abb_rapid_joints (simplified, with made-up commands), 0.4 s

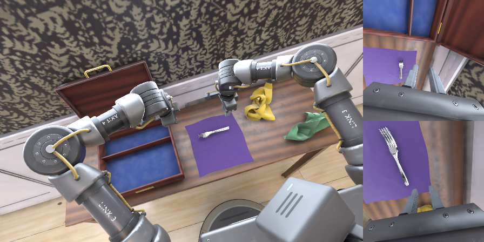R joints 107 3 -118 77 -67 22 74, 587 -74 77, 0 0 -100, 100 0 0, 29. L joints 125 29 -114 111 -61 6 81, 567 167 216, 36 -15 -92, 93 -2 37, 29. Torso joints 609. Base. Camera 128 145 883, 51 -1 -86, -26 -95 -15
T_ROB_R: MoveAbsJ [106.7,3.1,-118.3,76.5,-67.1,22.1,74.1], v10, fine, tool0;
T_ROB_R: g_MoveTo 28.8;
T_ROB_L: MoveAbsJ [125.2,28.7,-114.3,111.4,-60.7,6.0,80.6], v10, fine, tool0;
T_ROB_L: g_MoveTo 29.0;
Set_torso [609.0];
Set_base [0.0,0.0,0.0];

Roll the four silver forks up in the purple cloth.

T_ROB_R: MoveAbsJ [106.3,4.4,-118.5,77.7,-66.7,21.2,73.9], v30, fine, tool0;
T_ROB_L: MoveAbsJ [117.9,17.6,-117.5,100.0,-61.4,13.7,81.0], v200, fine, tool0;
Set_torso [607.3];
